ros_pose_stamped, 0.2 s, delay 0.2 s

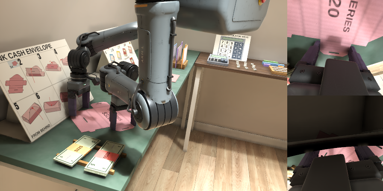R 482 80 18, -9 5 -99, 37 -92 -8, 94. L 279 30 12, 0 0 -100, -31 -95 0, 79. Base. Camera -310 694 489, 56 -74 -37, -77 -63 9
right_pose: {position: {x: 0.4822, y: 0.0803, z: 0.0185}, orientation: {x: -0.980, y: -0.192, z: 0.037, w: 0.034}}
right_gripper: {position: 0.0938}
left_pose: {position: {x: 0.2795, y: 0.0302, z: 0.0123}, orientation: {x: -0.987, y: 0.158, z: 0.001, w: 0.001}}
left_gripper: {position: 0.0790}
base: {forward: 0.0000, left: 0.0000, turn_left: 0.000}

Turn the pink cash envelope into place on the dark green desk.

right_pose: {position: {x: 0.4798, y: 0.0869, z: 0.0174}, orientation: {x: -0.979, y: -0.195, z: 0.036, w: 0.036}}
left_pose: {position: {x: 0.2806, y: 0.0312, z: 0.0127}, orientation: {x: -0.987, y: 0.160, z: 0.000, w: 0.002}}
left_gripper: {position: 0.0689}
